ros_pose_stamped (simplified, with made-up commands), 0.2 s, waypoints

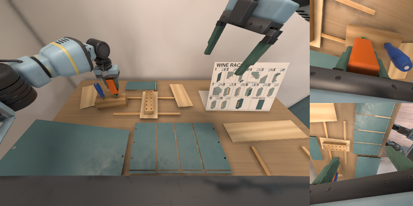R 462 -189 423, -6 17 -98, -94 -35 0, 108. L 648 246 167, 0 1 -100, -10 100 1, 42. Base. Head 0 50. Camera 183 0 565, 64 0 -77, 0 -100 0
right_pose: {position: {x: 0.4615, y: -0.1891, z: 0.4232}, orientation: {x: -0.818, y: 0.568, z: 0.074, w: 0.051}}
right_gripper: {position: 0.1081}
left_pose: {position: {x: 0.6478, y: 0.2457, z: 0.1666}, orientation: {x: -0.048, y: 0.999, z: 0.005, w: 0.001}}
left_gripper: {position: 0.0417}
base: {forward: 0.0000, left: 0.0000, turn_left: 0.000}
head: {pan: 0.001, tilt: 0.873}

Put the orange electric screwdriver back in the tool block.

right_pose: {position: {x: 0.4616, y: -0.1892, z: 0.4237}, orientation: {x: -0.818, y: 0.569, z: 0.074, w: 0.050}}
left_pose: {position: {x: 0.6477, y: 0.2458, z: 0.1660}, orientation: {x: -0.048, y: 0.999, z: 0.006, w: 0.001}}
left_gripper: {position: 0.0616}
base: {forward: -0.0003, left: 0.0000, turn_left: 0.001}
